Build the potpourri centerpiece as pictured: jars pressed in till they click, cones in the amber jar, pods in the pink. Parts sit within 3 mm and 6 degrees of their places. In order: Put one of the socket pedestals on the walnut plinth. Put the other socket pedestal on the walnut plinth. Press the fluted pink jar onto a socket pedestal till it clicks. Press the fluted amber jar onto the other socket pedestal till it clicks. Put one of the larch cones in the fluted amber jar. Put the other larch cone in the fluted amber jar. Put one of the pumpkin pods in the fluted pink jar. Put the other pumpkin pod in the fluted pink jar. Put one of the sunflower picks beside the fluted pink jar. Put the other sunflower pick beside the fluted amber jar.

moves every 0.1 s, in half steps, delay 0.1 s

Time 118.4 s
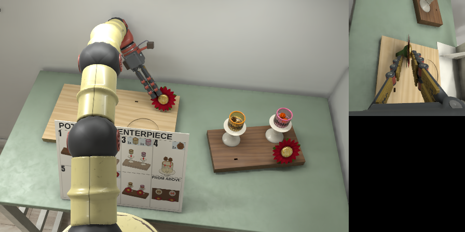C555 R487759465551574456495451413023e457659401

hold
hold
hold
hold
R501494497
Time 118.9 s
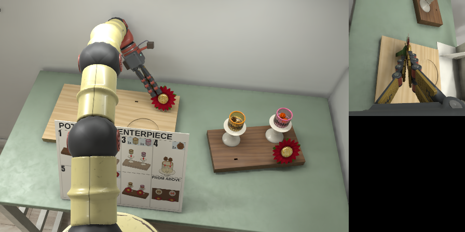C555 R487759465551574456495451413002e457659401

R502480495
R502462495
R507450491
R513448484500498500500
R530438468
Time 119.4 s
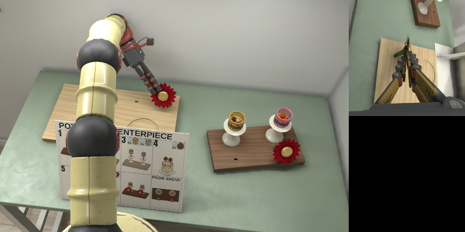C555 R487753464551574456495451413002e457654400

R544426455500496500500
R555414446500494500500
R559412440498494501500
R566418435498494501500
R569428433497494499500
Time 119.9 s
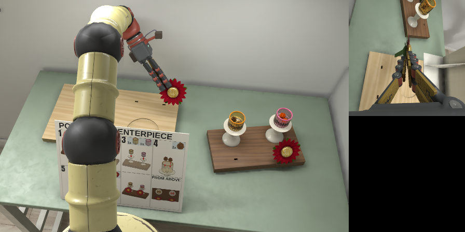C555 R498735454553574459499452412002e462633389

R576440428497494499500
R578452423497494499500
R583466419498494501500
R584478416498494501500
R585488415498494501500
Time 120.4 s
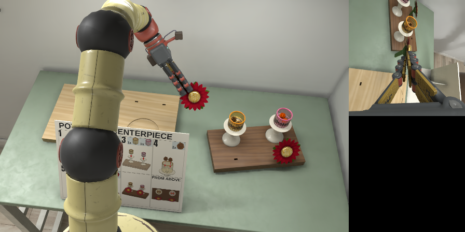C555 R517722436555574461504451413002e470614374

R585494415499494498500
R585500415499494498500
R584506416500494500500
R582518417498492501500
R579532420498492501500
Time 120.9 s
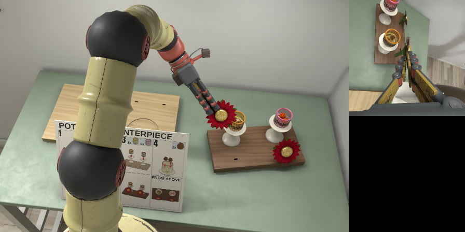C555 R538722415557574464509451414002e479605360

R568556429499494498500
R556572443499494498500
R540578461499494498500
R526566476500494500500
R512548493
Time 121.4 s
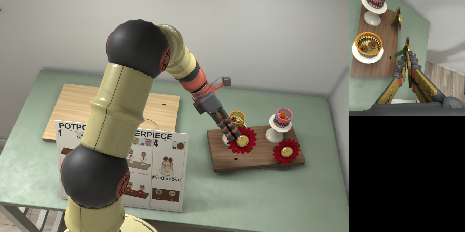C555 R554736399559573466513449415002e488607358

R503530501
R498514505
hold
hold
R499496498
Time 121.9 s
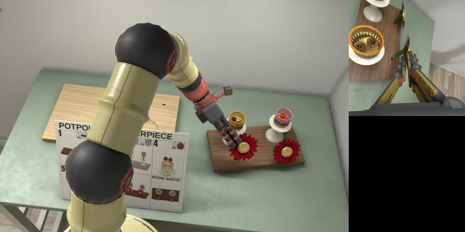C555 R556744399559573467515449415002e490611361

hold
hold
hold
R496496500
hold
hold
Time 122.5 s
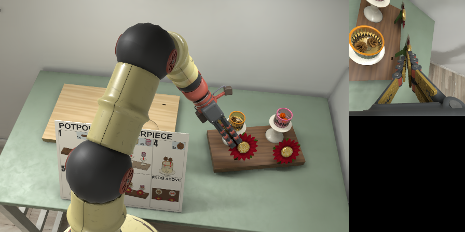C555 R556744399559573467515450415002e490611361

hold
R494510501
R490524502
R490530502
R492524501
R495516498
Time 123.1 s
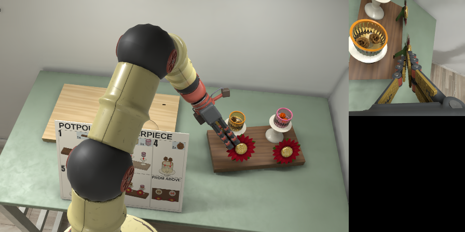C555 R555748400559573467515449415002e490614363

R498510494
R501508493
R502506495
R501508497
R499508498
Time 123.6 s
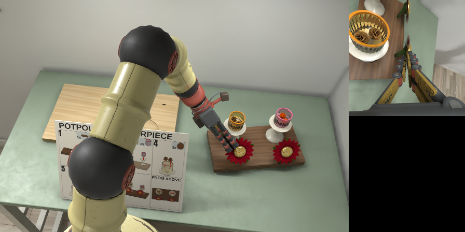C555 R555752400559573467515450415002e491616365

hold
R497500499
hold
hold
R497502499
R497508499
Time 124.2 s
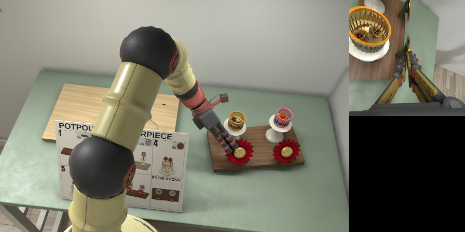C555 R555753400560573467515450415002e491617366

R499514498
R499512498500500500514
hold
R497500497
hold
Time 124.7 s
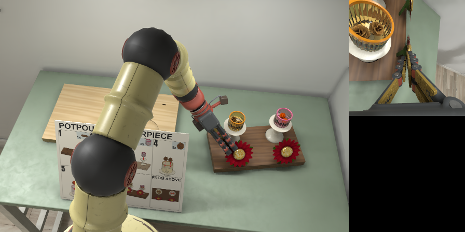C555 R555757400560573467515449415002e492619367

hold
hold
hold
hold
R497494499
R485478506
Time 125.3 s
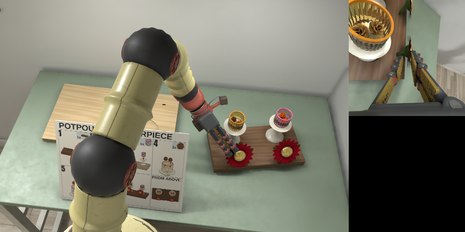C555 R555757400560573467515449415020e492619367

R470462515
R456448523
R449444528500500500540
R439438540
R427434547
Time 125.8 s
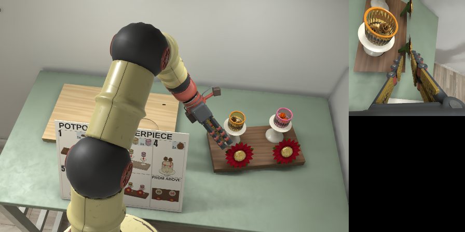C555 R547748404560573467515450415020e486614365

R420430552
R419430550
R433440542
R448454531
R473474518
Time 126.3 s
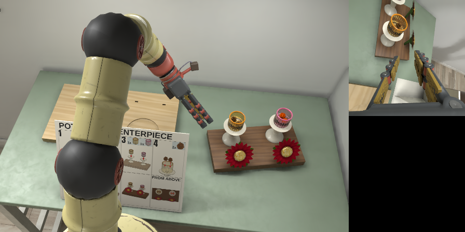C555 R528732416560573467515450415044e474608364

hold
R501498497
hold
hold
hold
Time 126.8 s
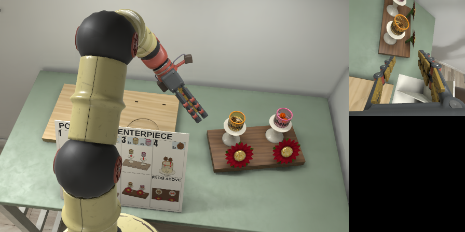C555 R525729419559573467515450415060e473608364

hold
R503498497
hold
hold
hold
hold
